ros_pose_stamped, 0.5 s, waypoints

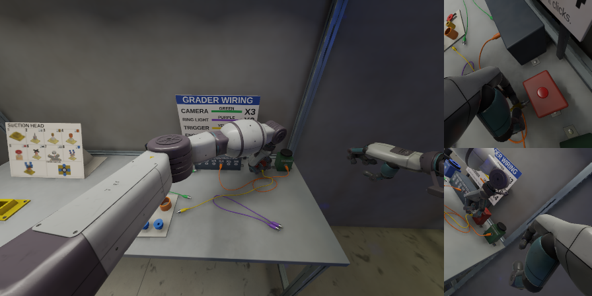R 628 -502 1102, 41 -1 -91, 81 46 36, 16, tips 24 32 133, 25 84 135, 8 54 92. L 780 -196 924, 1 -45 -89, 10 -89 45, 0, tips 25 -44 133, 27 -71 135, 9 -55 79. Base. Camera 187 3 1491, 82 3 -57, 4 -100 0
right_pose: {position: {x: 0.6278, y: -0.5017, z: 1.1016}, orientation: {x: 0.507, y: 0.835, z: 0.107, w: 0.182}}
right_gripper: {position: 0.0165}
right_thumb: {thumb_x: 0.0240, thumb_y: 0.0325, thumb_z: 0.1331}
right_index: {index_x: 0.0254, index_y: 0.0842, index_z: 0.1351}
right_middle: {middle_x: 0.0084, middle_y: 0.0544, middle_z: 0.0924}
left_pose: {position: {x: 0.7801, y: -0.1956, z: 0.9244}, orientation: {x: 0.971, y: 0.052, z: -0.005, w: 0.232}}
left_gripper: {position: 0.0000}
left_thumb: {thumb_x: 0.0246, thumb_y: -0.0436, thumb_z: 0.1330}
left_index: {index_x: 0.0271, index_y: -0.0708, index_z: 0.1346}
left_middle: {middle_x: 0.0090, middle_y: -0.0554, middle_z: 0.0790}
base: {forward: 0.0000, left: 0.0000, turn_left: 0.000}

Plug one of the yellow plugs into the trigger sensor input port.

right_pose: {position: {x: 0.6278, y: -0.5016, z: 1.1017}, orientation: {x: 0.507, y: 0.835, z: 0.107, w: 0.182}}
right_gripper: {position: 0.0169}
right_thumb: {thumb_x: 0.0241, thumb_y: 0.0326, thumb_z: 0.1327}
right_index: {index_x: 0.0259, index_y: 0.0842, index_z: 0.1352}
right_middle: {middle_x: 0.0084, middle_y: 0.0545, middle_z: 0.0926}
left_pose: {position: {x: 0.7918, y: -0.1952, z: 0.9231}, orientation: {x: 0.972, y: 0.049, z: 0.004, w: 0.232}}
left_thumb: {thumb_x: 0.0253, thumb_y: -0.0544, thumb_z: 0.1283}
left_index: {index_x: 0.0291, index_y: -0.0600, index_z: 0.1280}
left_middle: {middle_x: 0.0090, middle_y: -0.0554, middle_z: 0.0789}
